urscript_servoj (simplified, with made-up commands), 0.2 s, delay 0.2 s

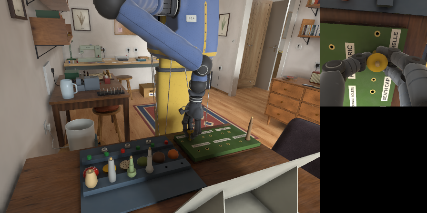R joints 85 43 -122 114 -59 -16 -23, 579 -247 812, -4 -1 -100, -100 -1 4, 5, tips 0 -13 176, 15 14 177, -15 14 178. Torso joints 849. Base. Camera 1310 -721 1293, -86 35 -36, 37 93 3
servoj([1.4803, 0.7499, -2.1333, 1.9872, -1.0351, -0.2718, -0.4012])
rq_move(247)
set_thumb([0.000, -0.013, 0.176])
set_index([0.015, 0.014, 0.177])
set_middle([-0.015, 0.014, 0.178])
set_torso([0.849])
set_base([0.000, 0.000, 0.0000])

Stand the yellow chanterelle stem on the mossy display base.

servoj([1.4755, 0.7479, -2.1336, 1.9846, -1.0320, -0.2756, -0.4027])
rq_move(255)
set_thumb([0.000, -0.010, 0.175])
set_index([0.015, 0.013, 0.177])
set_middle([-0.015, 0.010, 0.177])
